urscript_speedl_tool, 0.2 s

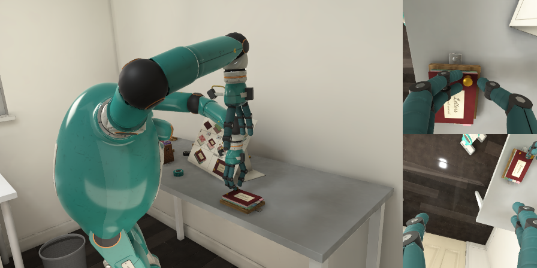R 85 214 811, 0 100 0, 46 -1 89, 126, tips 0 -75 146, 12 74 147, -12 74 147. L 106 486 1121, -1 100 0, 74 0 67, 22, tips 0 20 146, 12 -19 147, -12 -19 147. Base. Camera 539, -1 24 97, 100 6 0

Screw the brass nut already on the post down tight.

speedl(in_tool([0.000, 0.000, 0.000, 0.00, 0.00, 0.00]), a=5) # right
rq_move(0) # right
set_thumb([0.000, 0.000, 0.000]) # right
set_index([0.000, 0.000, 0.000]) # right
set_middle([0.000, 0.000, 0.000]) # right
speedl(in_tool([0.006, -0.008, 0.003, 0.01, -0.01, -2.10]), a=5) # left
rq_move(210) # left
set_thumb([0.000, 0.000, 0.000]) # left
set_index([0.000, 0.000, 0.000]) # left
set_middle([0.000, 0.000, 0.000]) # left
set_base([0.000, 0.000, 0.00])
